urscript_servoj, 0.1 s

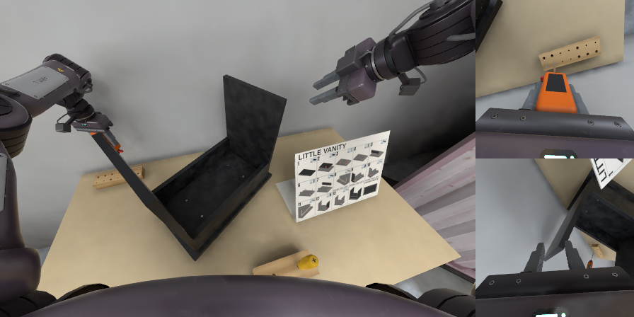R joints 110 68 -71 112 -77 12 63, 528 -207 1225, 55 42 -72, -83 29 -47, 36. L joints 107 35 -145 33 -75 45 82, 593 520 983, 0 0 -100, 9 100 0, 42. Torso joints 725. Base. Head 0 50. Camera 134 1 1431, 64 0 -77, 0 -100 0
servoj([1.9179, 1.1813, -1.2447, 1.9604, -1.3480, 0.2159, 1.1054]) # right
rq_move(172) # right
servoj([1.8692, 0.6113, -2.5358, 0.5800, -1.3062, 0.7865, 1.4357]) # left
rq_move(158) # left
set_torso([0.725])
set_base([0.000, 0.000, 0.0000])
set_head([-0.0015, 0.8714])

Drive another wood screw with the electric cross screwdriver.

servoj([1.9176, 1.1823, -1.2445, 1.9611, -1.3478, 0.2161, 1.1052]) # right
servoj([1.8782, 0.6201, -2.5231, 0.5983, -1.3110, 0.7697, 1.4399]) # left
rq_move(181) # left
set_base([0.000, 0.000, 0.0003])
